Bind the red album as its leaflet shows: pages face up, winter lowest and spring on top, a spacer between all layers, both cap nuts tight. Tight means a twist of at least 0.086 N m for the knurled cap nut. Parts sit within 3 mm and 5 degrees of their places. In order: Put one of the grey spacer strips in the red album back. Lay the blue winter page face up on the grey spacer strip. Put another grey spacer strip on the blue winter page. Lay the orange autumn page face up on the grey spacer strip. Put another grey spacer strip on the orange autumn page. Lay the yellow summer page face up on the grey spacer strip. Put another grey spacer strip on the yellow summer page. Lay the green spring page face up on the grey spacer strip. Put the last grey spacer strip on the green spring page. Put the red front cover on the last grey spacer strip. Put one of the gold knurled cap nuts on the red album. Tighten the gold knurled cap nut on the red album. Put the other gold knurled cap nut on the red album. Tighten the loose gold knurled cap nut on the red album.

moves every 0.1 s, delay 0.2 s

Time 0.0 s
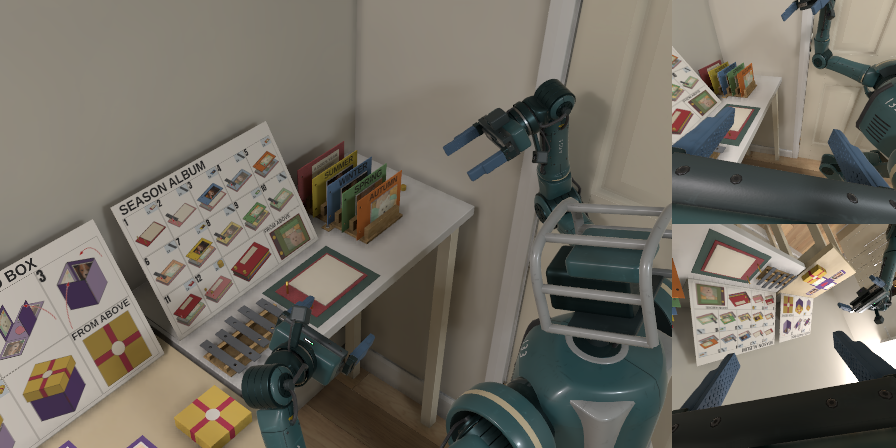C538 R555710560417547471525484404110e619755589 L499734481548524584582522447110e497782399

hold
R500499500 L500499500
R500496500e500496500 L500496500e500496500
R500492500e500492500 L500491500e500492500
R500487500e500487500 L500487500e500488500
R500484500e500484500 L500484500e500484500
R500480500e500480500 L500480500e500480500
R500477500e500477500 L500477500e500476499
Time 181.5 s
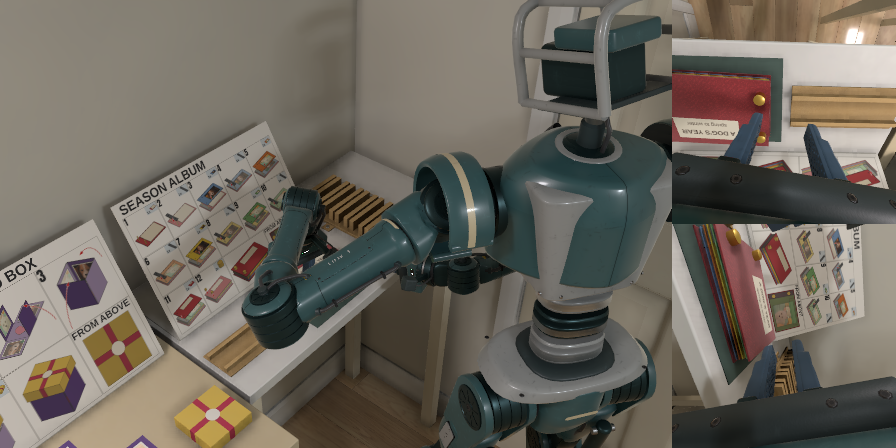C538 R516769564416518551484402510025e629754566 L475770539488599507422495437050e475711462

L473496487507487510500
L473496487507487509500
L475496487506487509500
L478496488505489508500
L485497491503492506500
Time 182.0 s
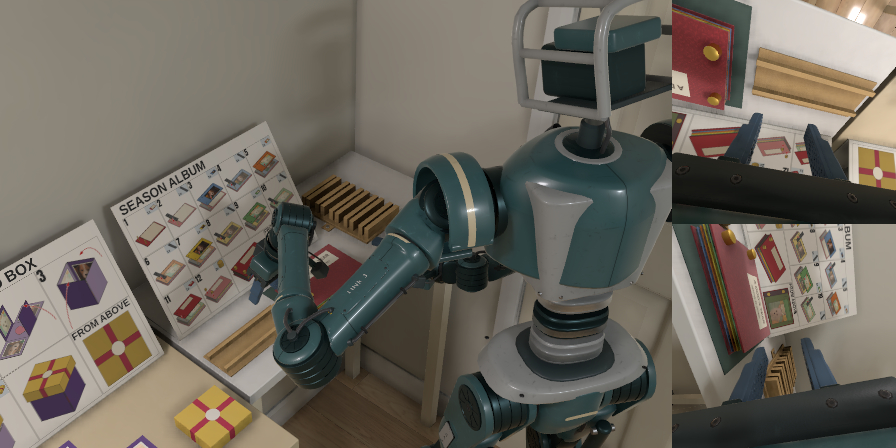C538 R519766564416518552485402509040e633755568 L460768532468594514442492419050e487721451

L493498496
hold
L500500500500500500500
hold
hold
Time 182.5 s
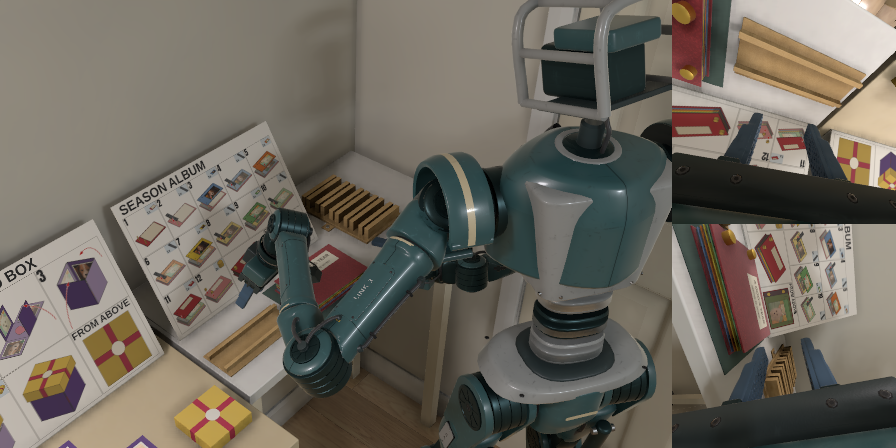C538 R519767564416518552485402509040e633755567 L455767529460591514450491414050e491722448

hold
hold
hold
hold
hold
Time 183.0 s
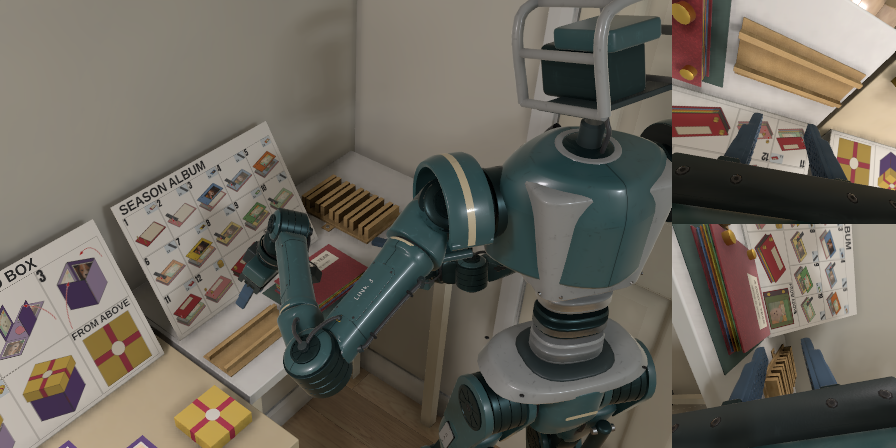C538 R519766563416518552485402509040e633755567 L455767529460591514450491414050e491723448

hold
hold
hold
hold
hold
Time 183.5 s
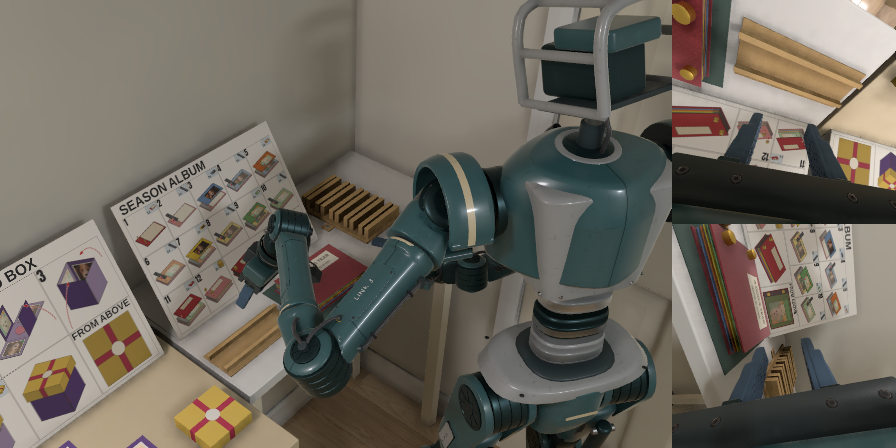C538 R519766563416518552485402509040e633755567 L455767529460591514450491414050e491723448

done
